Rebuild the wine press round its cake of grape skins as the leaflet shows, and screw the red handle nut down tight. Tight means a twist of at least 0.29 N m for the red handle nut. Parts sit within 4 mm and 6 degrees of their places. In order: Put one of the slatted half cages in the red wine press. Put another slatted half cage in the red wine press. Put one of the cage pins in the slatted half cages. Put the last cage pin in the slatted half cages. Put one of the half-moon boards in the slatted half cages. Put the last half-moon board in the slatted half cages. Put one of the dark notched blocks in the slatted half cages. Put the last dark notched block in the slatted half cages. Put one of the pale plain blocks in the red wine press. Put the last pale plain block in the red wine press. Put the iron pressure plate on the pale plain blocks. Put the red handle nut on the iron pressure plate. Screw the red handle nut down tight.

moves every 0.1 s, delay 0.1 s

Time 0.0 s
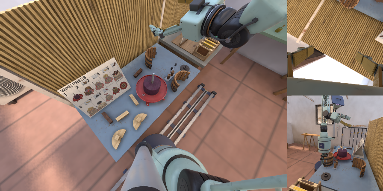C566 R530564391446527579430536439176e563441264 E545566

hold
B500500505
B500500517
B500500533
B500500549
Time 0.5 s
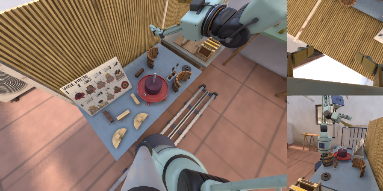C566 R530565391445527579430536439176e563441264 E545566

B500500560
B500500567
B500500569
B500500566
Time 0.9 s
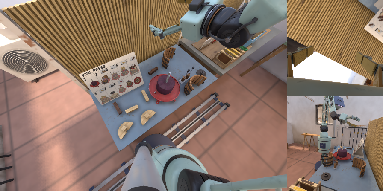C566 R530565391446528579429537439176e562440264 E545566

B500500559
B500500548
B500500534
B500500517
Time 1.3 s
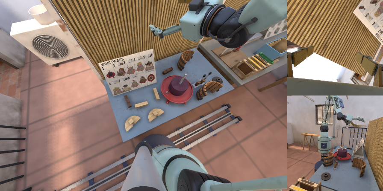C566 R530565391446528580429537440176e563440263 E545566

hold
hold
hold
hold
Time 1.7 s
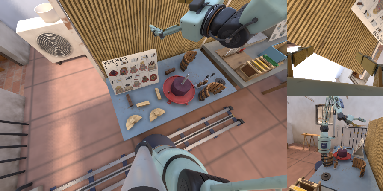C566 R530565391446528579429536439176e563441264 E545566

hold
R502496501499499500500
R504494503498497499496
R509495506495493497500
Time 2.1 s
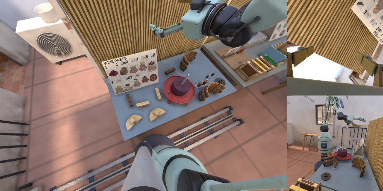C566 R531563391444529578431536437176e563440263 E545566

R515499509493489496484
R521502511491487495500
R522506512491486494481
R522509514491485492500
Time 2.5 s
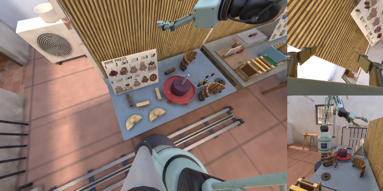C566 R538564396434542562446532422151e569442267 E545566

R524511515491484491475
R527513515490483490500
R529516516490482489471
R531518518491481487500
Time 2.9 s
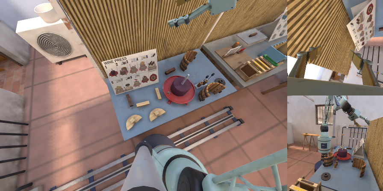C566 R548568401428557540469526408123e575448277 E545566

R531520519492481486468
R532521519493481485500
R532524520495480484466
R532525520496480483500
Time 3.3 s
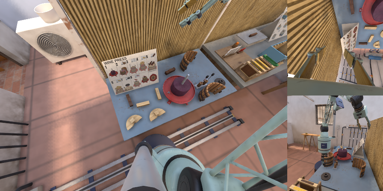C566 R565578410437577508507516402076e583464301 E545566

R532526519498480482465
R532526520500481482500
R532527520501481482486
R532529520503481482500
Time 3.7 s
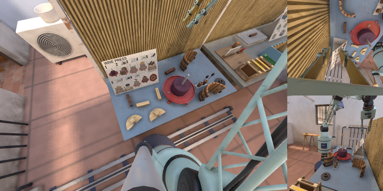C566 R580589419458590491538508408040e583479318 E545566

R531531520505481482500
R530532519507481483500
R530534519508482483500
R529535518509483485500
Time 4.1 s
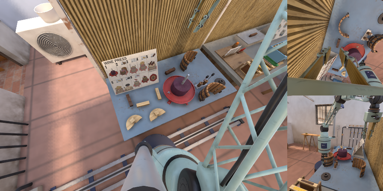C566 R594602427483598489563503422040e581487326 E545566

R525535517509484486500
R519535513508488489500
R512531509507491492500
R507523504506495495500
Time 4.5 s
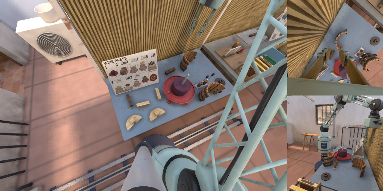C566 R604617433498600497576500435040e580490329 E545566

R501515501
R498507500502499499500
R498502500501499499500
hold
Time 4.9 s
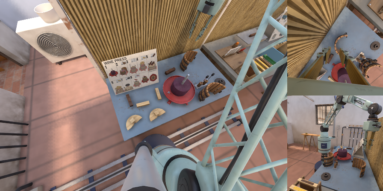C566 R605621433500600500577500437040e579489329 E545566

hold
hold
R500504500e500503500
R500511500e500510500
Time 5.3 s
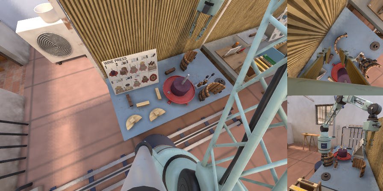C566 R604621433500600500578500437040e579489329 E545566

R500519500e500518500
R500524500e500522501
R500525500e500522501
R500522500e500521500
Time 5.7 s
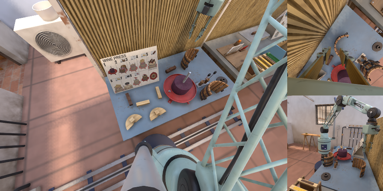C566 R604623433500600500578500437040e579489329 E545566

R500521500e500521500
R500521500e500521500
R500520501e500520500
R500519500e500520500
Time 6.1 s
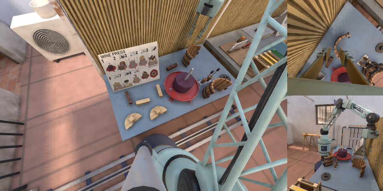C566 R604623433500600500578500437040e579489329 E545566

R500520500e500520500
R500519500e500519499
R500513500e500517498
hold
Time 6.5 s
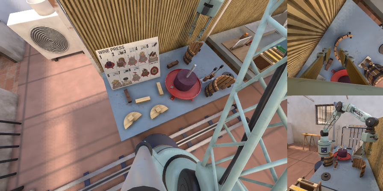C566 R604622433500600500578500437040e579489329 E545566

hold
hold
hold
hold
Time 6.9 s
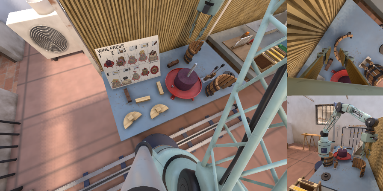C566 R604621433500600500578500437040e579489328 E545566

R500507499
R499515499
R499524499
R499526499
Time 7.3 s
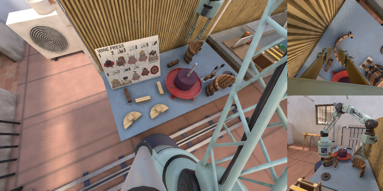C566 R604627433500600500578500437040e579491330 E545566

R500527499
R500525499
R500519500
R500512500
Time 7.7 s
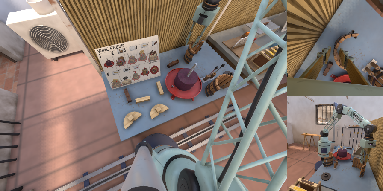C566 R604637433500600500578500437040e580495333 E545566

R500506500
hold
hold
R500500499500501500460
hold
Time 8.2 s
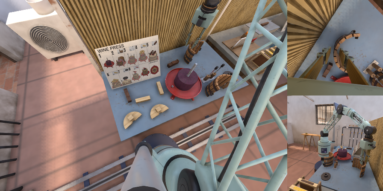C566 R604639433500600500577500437040e580495333 E545566

R500500500
hold
hold
hold
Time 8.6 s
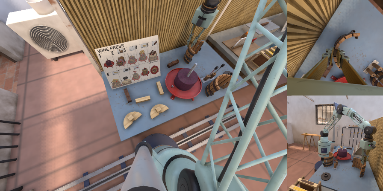C566 R604639433500600500577500436013e580495333 E545566

hold
hold
R500492500500499500500
R500483498500498500500
R499470489500492500500
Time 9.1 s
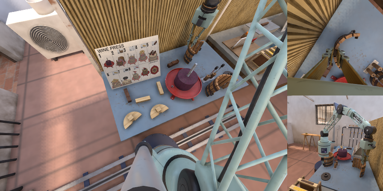C566 R604637432500600500578500437012e580494332 E545566

R498461479500486500500
R497456471500482500500
R497458468499479500500
R496461467498477500500
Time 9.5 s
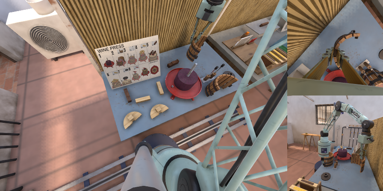C566 R603621423500600502590501456012e578478319 E545566

R496462466497477500500
R496463465497476500500
R496465465497476500500
R496466464497476500500
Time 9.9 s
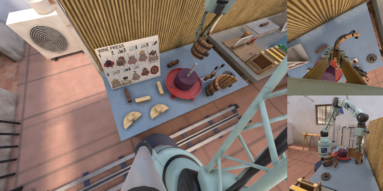C566 R602607410500600502599500486012e576468308 E545566

R496467464498475500500
R496468463498475500500
R496468463498475500500
R496470463498475500500
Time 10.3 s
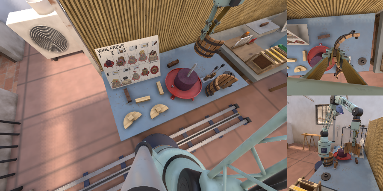C566 R600592393500600502596500527012e572453288 E545566

R497471463498474500500
R497473462498474499500
R496474461497474499500
R495475461498474500500
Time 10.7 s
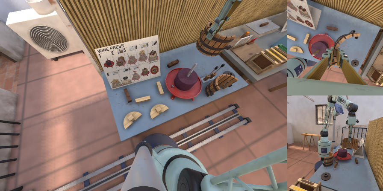C566 R598581376500600501579499562012e568444271 E545566

R496477462498473500500
R496479460498473500500
R496482460498473500500
R496485459498472499500
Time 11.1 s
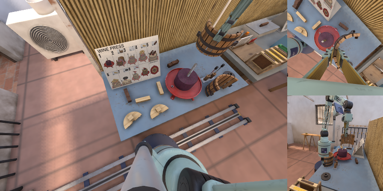C566 R596572359500600501548499588012e565437254 E545566

R496489459498472499500
R496495459498472500500
R496501460498472500500
R496511461499473500500
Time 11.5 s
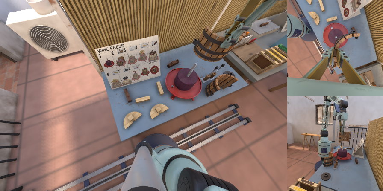C566 R595569342500600500507500600012e561433239 E545566

R496521463499475500500
R497534467499478500500
R497544473498482500500
R498554482498488500500
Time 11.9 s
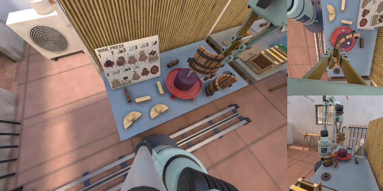C566 R593581327500600501471499596012e560432234 E545566

R498558489499493500500
R499559495500496500500
R500554497
R500546499
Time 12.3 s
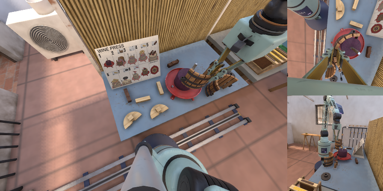C566 R592606322500600499461501592012e566436250 E545566

R500536500
R500523500
R500513500
R499504500
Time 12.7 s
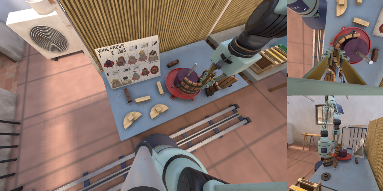C566 R592620322500600499461501592012e569439259 E545566

hold
R500499500
hold
hold
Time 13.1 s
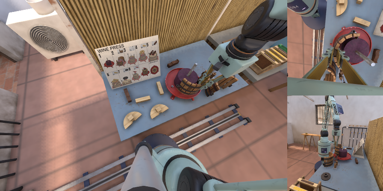C566 R592622322501600499461501592012e569440260 E545566

hold
hold
R498503505501500500500
R496507509
R495510512501500501500
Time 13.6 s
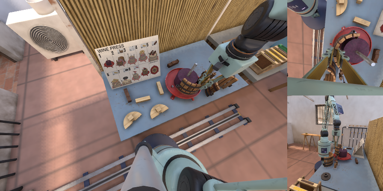C566 R592623324501600500462500592012e569441263 E545566

R495509512502500501500
R495508512
R495506510
R497504507501500501500
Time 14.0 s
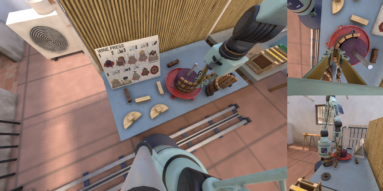C566 R590627329500600501462499592012e570443269 E545566

R499502503
R500501501
hold
hold
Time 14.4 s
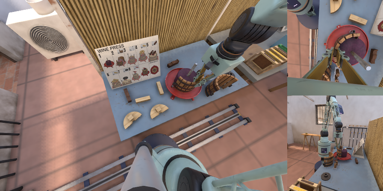C566 R589629330499600501462499592012e570444270 E545566

R500500500500500500519
hold
hold
hold
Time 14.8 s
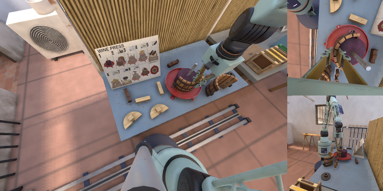C566 R589629330500600501462499592027e570444270 E545566

hold
hold
R499491500
R499480500
R500469499
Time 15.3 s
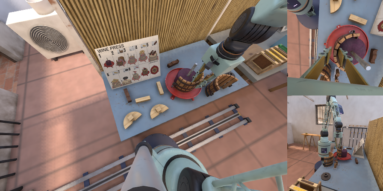C566 R589626330500600501462498592032e569442266 E545566

R501466500
R500473500
R500483501
R500493501
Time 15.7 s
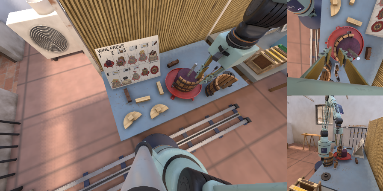C566 R589614330500600502462498592032e566438256 E545566

hold
hold
hold
hold
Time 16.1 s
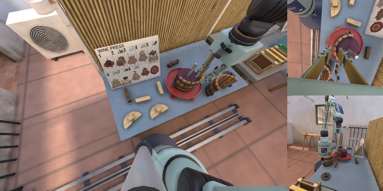C566 R589613330499600501462498592032e566438256 E545566

B496502500
B488505500
B478509500
B469513500
B461516500
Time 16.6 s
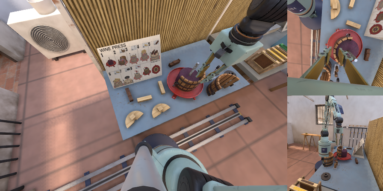C566 R589613330499600501462498592032e564438256 E545566

B454519500
B448522500
B444524500
B440525500
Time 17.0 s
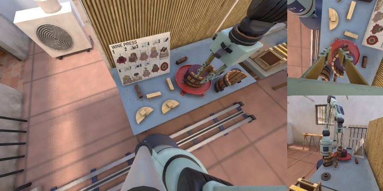C566 R589613330499600501462499592032e563438255 E545566

B438526500
B436527500
B436527500
B437526500
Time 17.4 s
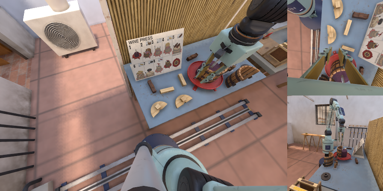C566 R589613330500600501462499592032e562438255 E545566

B439525500
B444524500
B449522499
B455518500
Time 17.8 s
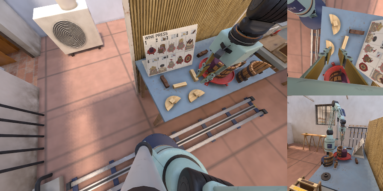C566 R589613330500600501462499592032e564438255 E545566

B462515500
B470513500
B479510500
B487505500
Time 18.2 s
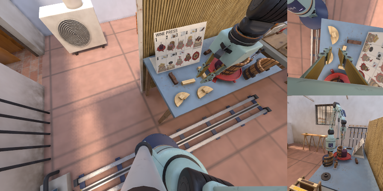C566 R589613330500600502462498592032e565438256 E545566

hold
hold
hold
hold
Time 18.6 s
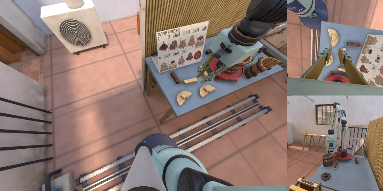C566 R589613330500600501462499592032e566438256 E545566

hold
hold
E500492
E500474
E500447
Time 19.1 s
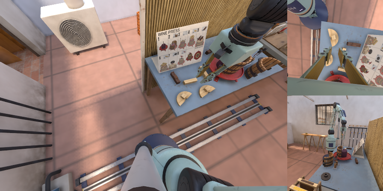C565 R589613330499600501462499592032e566438256 E545565

E500418
E500390
E500366
E476371
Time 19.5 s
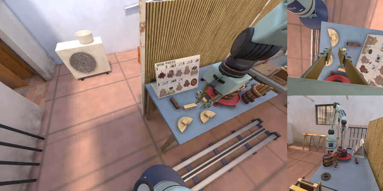C545 R589620324499600501461499592032e566445250 E545545

E421414
E372457
E345485
E343496
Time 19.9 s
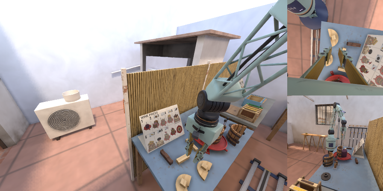C523 R552628344499600501433499574032e555454266 E525523

E367511
E416542
E459560
E486558
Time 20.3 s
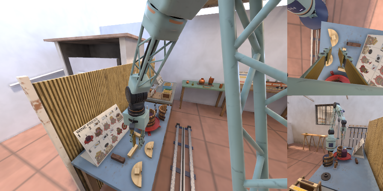C528 R486626352499600501405499531032e527452287 E495528

E496537
hold
hold
hold
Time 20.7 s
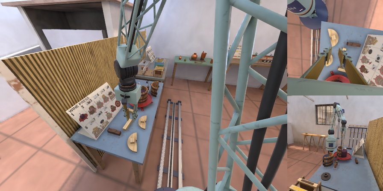C537 R483622353499600500404499528032e526448289 E494537

hold
hold
hold
R501495504500502500500
R503491511500506500500
